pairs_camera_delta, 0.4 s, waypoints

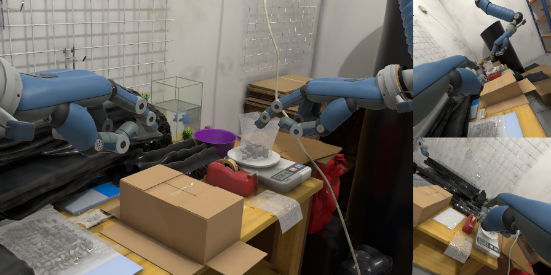R 213 17 1014, -36 78 51, -72 -58 38, 0, tips 56 124 152, 50 176 193, 9 64 103, -18 60 95. L -165 40 729, 16 72 68, -46 66 -59, 0, tips 56 -124 151, 50 -176 193, 9 -65 103, -18 -60 95. Camera 493, 6 -94 -33

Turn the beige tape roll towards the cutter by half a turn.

R: position x=+3 y=-3 z=-2 rotation rx=+0.0 ry=+0.1 rz=-0.1 thumb thumb_x=+0 thumb_y=+0 thumb_z=+0 index index_x=+0 index_y=+0 index_z=+0 middle middle_x=+0 middle_y=+0 middle_z=+0 ring ring_x=+0 ring_y=+0 ring_z=+0 | L: position x=+0 y=+0 z=+0 thumb thumb_x=+0 thumb_y=+0 thumb_z=+0 index index_x=+0 index_y=+0 index_z=+0 middle middle_x=+0 middle_y=+0 middle_z=+0 ring ring_x=+0 ring_y=+0 ring_z=+0
